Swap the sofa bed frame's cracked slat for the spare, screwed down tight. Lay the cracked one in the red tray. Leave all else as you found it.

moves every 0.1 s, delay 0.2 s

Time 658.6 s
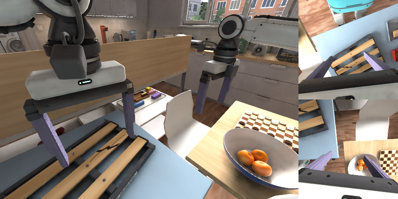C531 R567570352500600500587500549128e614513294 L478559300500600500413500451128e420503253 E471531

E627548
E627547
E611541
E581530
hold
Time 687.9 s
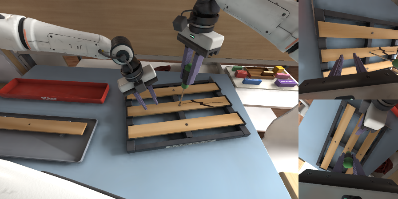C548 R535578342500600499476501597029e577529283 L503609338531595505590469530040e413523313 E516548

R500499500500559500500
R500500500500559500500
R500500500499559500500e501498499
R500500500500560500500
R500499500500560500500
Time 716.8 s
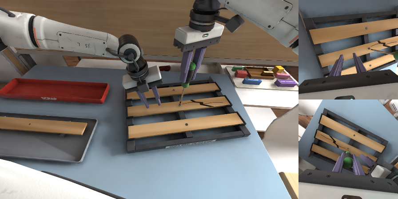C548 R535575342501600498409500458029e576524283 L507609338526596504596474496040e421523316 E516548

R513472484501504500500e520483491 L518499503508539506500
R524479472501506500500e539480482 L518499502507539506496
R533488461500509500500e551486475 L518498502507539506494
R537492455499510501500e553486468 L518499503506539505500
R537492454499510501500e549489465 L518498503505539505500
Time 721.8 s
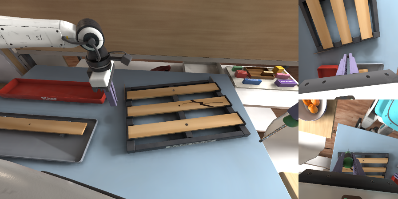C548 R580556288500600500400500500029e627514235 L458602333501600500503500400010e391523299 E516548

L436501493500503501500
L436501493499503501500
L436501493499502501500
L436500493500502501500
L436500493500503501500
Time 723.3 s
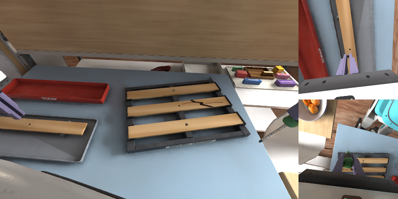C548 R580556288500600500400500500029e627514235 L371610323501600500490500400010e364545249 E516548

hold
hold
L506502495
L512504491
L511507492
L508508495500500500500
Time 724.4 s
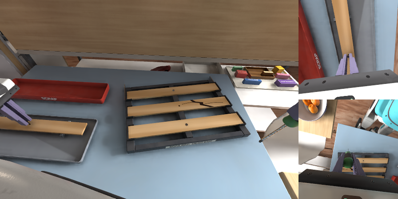C548 R580556288500600500400500500029e627514235 L376615320500600500490500400010e364546246 E516548

L499502500
L499504500
L500505500
L500505500
L500505499e500503498
L500504499e500503498
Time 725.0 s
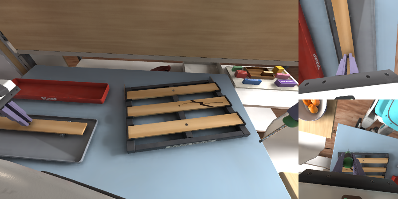C548 R580556288500600500400500500029e627514235 L376616320500600500490500400010e364546246 E516548

L500502500e500501499
Le500500500
hold
hold
L500500500500500500517
hold
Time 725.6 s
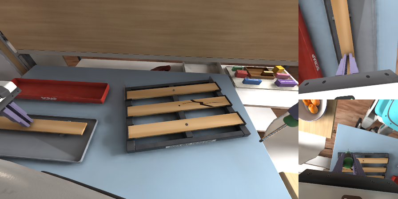C548 R580556288500600500400500500029e627514235 L376617320500600500490500400010e364546246 E516548

hold
hold
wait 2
L500495500
L500487500
L502477500500500500503
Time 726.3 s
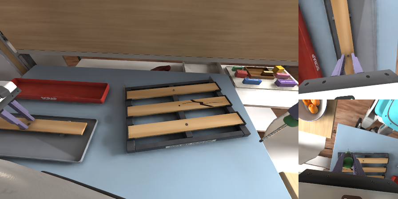C548 R580556288500600500400500500029e627514235 L376617320500600500490500400027e364546246 E516548

L505468501
L517469503500500500506
L534479505500499500500e501497515
L549490507500498500503e502493523
L557496508499498500500e503486530
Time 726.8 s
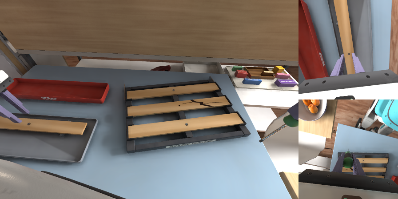C548 R580556288500600500400500500029e627514235 L381603321500600501491501400033e364545249 E516548

L561498508499498500503e505484534
L563498509500497499500
L562498509500497499504
L562499509500498499500
L563499509500498499500
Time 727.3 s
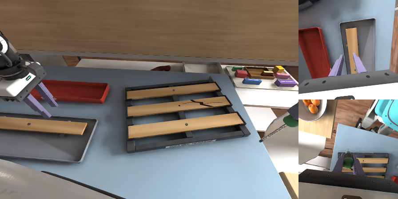C548 R580556288500600500400500500029e627514235 L413601325499600500495500400042e368536269 E516548

L563499509500497499500
L562498510501497499506e534478546
L562498510501498499500e538479543
L562498509500498499503e543484541
L563499509500497499500e548486538
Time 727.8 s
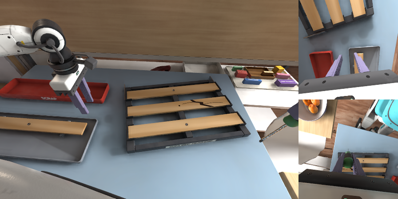C548 R580556288500600500400500500029e627514235 L447600330499600500500500400049e386524295 E516548

L563498510501497499503
L562498510501498499500
L562498509500498499503
L562498509500498499500
L562498510501498499503
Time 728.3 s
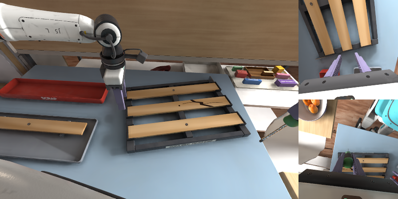C548 R580556288500600500400500500029e627514235 L481599335499600500505500400057e415519313 E516548

L562498510501497499500e559500510
L562498510501497499503e560501505
L562498510501498499500e560504500
L562498510501498499503e562508495
L561498511501498499500e565511489
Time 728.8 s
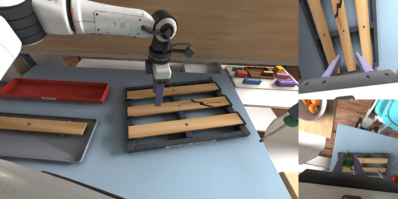C548 R580556288500600500400500500029e627514235 L515599339499600499510499400064e449520317 E516548

L554503509501498499500e560515485
L543511508e550518483
L527517507501499499500e535518487
L510520505e514514495
L501516503e501506500
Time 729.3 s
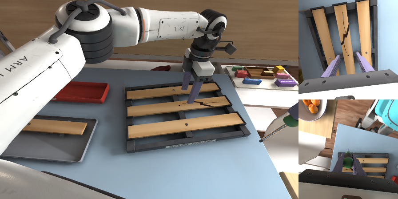C548 R580556288500600500400500500029e626514235 L544601343499600499513499401067e479528309 E516548

Le497503502
L499501501
hold
hold
L500505501
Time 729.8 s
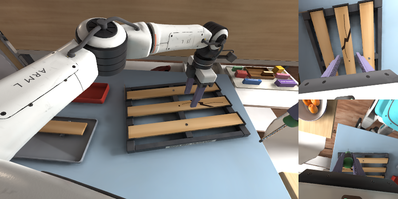C548 R580556288500600500400500500029e627514235 L545607344500600500514500401067e479531310 E516548

L500511501
L500519500
L500522500
L500520500
L500514500
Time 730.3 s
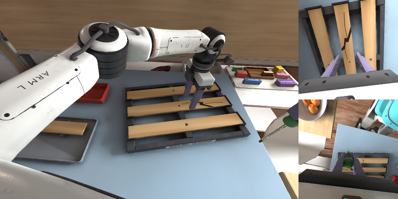C548 R580556288500600500400500500029e627514235 L545613344500600500513500401067e479535309 E516548

L500507500
hold
hold
L500500500500500500460
L500500500500500500460
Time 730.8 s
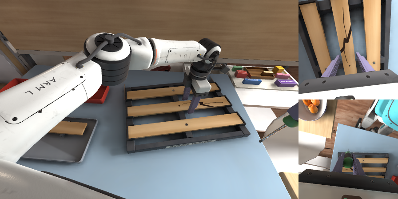C548 R580556288500600500400500500029e627514235 L545618344500600500513500401067e480537309 E516548

L500500500500500500460
L500500500500500500460
L500500500500500500490
L500500500500500500490
L500500500500500500490
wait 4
L500493500
L499484500
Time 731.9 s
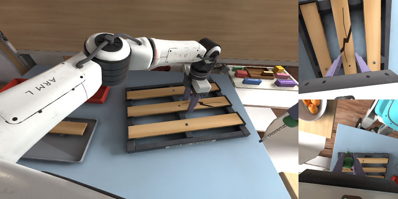C548 R580556288500600500400500500029e627514235 L545618344500600500513500401052e480537309 E516548

L497470501
L493461501
L477468504500501500500
L459482507500502500500
L446493510499502500500
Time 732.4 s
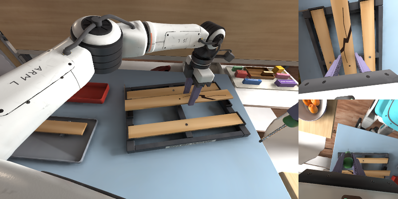C548 R580556288500600500400500500029e626514235 L540604345500600501513501401052e472528312 E516548

L440498511499502501500e445490512
L437499511499503501500e444490507
L436500511499503501500
L437500512499502501500
L437500511499502501500
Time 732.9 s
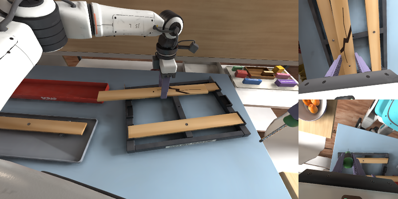C548 R580556288500600500400500500029e627514235 L508601351500600500508500400052e441522318 E516548

L438500511500502501500
L438500512500503501500
L438500511
L437499511500502501500e459500484
L437499511500503501500e463500483
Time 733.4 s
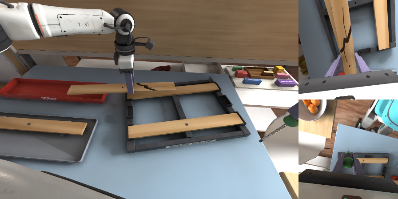C548 R580556288500600500400500500029e627514235 L474601357500600500503500400052e414523313 E516548

L438499512e466504482
L438500512500502501500e470504482
L438500512500502501500
L438499512500502501500
L438500511500502500500
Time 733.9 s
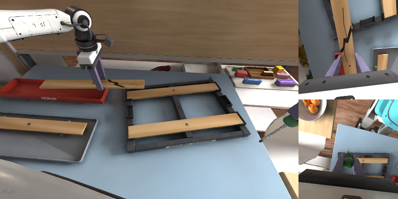C548 R580556288500600500400500500029e627514235 L440601364500600500498500400052e395525303 E516548

L438500511500503500500
L438500512500503501500
L438499512
L439500511500502501500e498501498
L447506510
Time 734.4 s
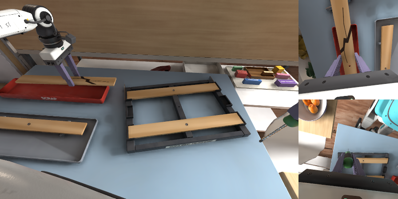C548 R580556288500600500400500500029e627514235 L405601370501600499494499400052e387528297 E516548

L459512509501502501500
L478517505
L493518502
L500511501
L501503500500500501500
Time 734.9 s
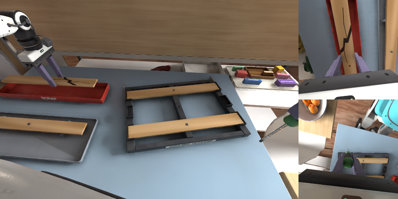C548 R580555288500600500400500500029e627514235 L387608373500600500491500400052e389531299 E516548

hold
hold
L500508499
L500517498500501500500
L500525497
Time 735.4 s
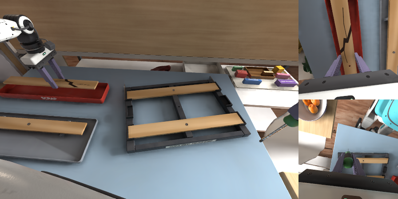C548 R580555288500600500400500500029e627514235 L387610373500600500491500400052e389532299 E516548

L501527497500501500500
L500522498
L500514500500501500512
L500506500
hold
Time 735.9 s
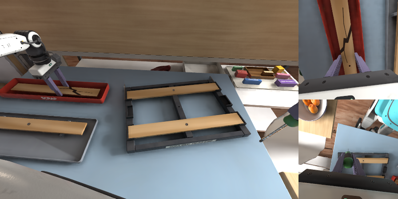C548 R580555288500600500400500500029e627514235 L387623372500600500489500401052e389537300 E516548

hold
hold
L500500500
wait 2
L500491500
L500480500
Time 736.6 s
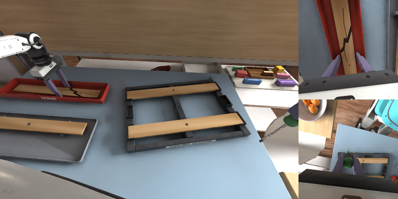C548 R580555288500600500400500500029e627514235 L387623372500600500489500401064e389537300 E516548

L500467498
L500461493
L499469475
L499483455500499500500
L498492442
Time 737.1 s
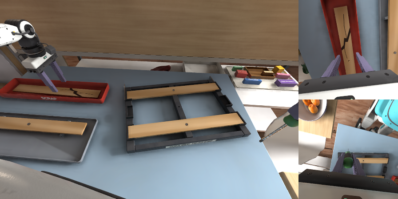C548 R580556288500600500400500500029e626514235 L387608370500600500489500401064e383531293 E516548

L498495438500499500503
L499496436
L499496436
L499499439498499499500e488522447
L499503447
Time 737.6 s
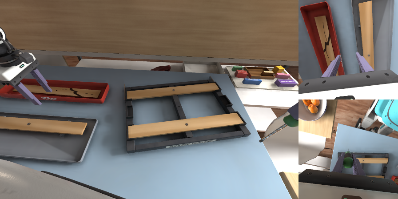C548 R580556288500600500400500500029e627514235 L386604338499600501490501400067e366538261 E516548

L500511467
L500517486
L501513497
L500505499
L500500500500500500500
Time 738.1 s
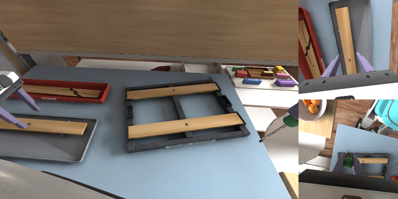C548 R580556288500600500400500500029e627514235 L386608319500600500491500400067e364544247 E516548

L500500500
hold
L500505500
L500511500
L500517500
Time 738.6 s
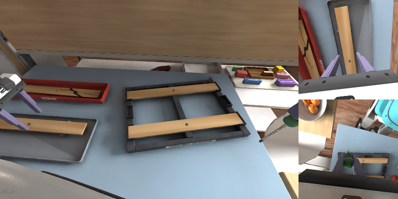C548 R580556288500600500400500500029e627514235 L386610319500600500491500400067e364544247 E516548

L500522500
L500520500
L500515500
L500508500
hold
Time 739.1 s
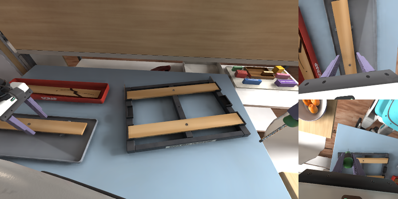C548 R580556288500600500400500500029e627514235 L386619319500600500491500400067e364543248 E516548

hold
L500500500500500500460
L500500500500500500460
L500500500500500500460
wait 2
L500500500500500500460
L500500500500500500490
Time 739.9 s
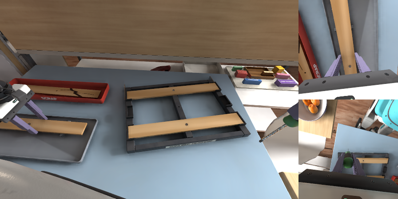C548 R580556288500600500400500500029e627514235 L386620319500600500491500400052e364543248 E516548

L500500500500500500490
L500500500500500500490
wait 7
L500493500e500504498
L500485500e500505497
L501471500e500503498
L505461501
L518465503500499500500
